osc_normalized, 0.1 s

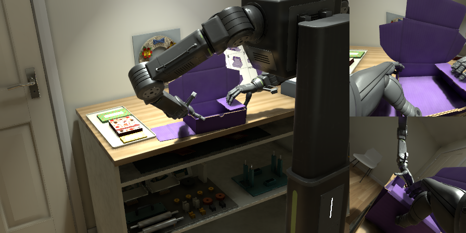R 411 -83 911, 12 53 -84, 18 82 55, 56, tips 12 4 104, 18 74 105, 4 71 106, -10 74 102, -23 74 92. L 447 102 909, -4 -76 -64, -99 9 -5, 81, tips 16 29 92, 18 -104 95, 6 -104 96, -12 -106 92, -24 -98 78. Base. Camera -881 991 1597, 79 -47 -40, -53 -84 -7

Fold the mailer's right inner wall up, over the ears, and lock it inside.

[0.000, 0.002, -0.005, -0.016, -0.002, -0.001, -0.38, 0.000, 0.000, 0.000, 0.000, 0.000, 0.000, 0.000, 0.000, 0.000, 0.000, 0.000, 0.000, 0.000, 0.000, 0.000, 0.008, 0.001, 0.005, 0.000, -0.015, 0.002, -1.00, 0.000, 0.000, 0.000, 0.000, 0.000, 0.000, 0.000, 0.000, 0.000, 0.000, 0.000, 0.000, 0.000, 0.000, 0.000, 0.000, 0.000, 0.000]
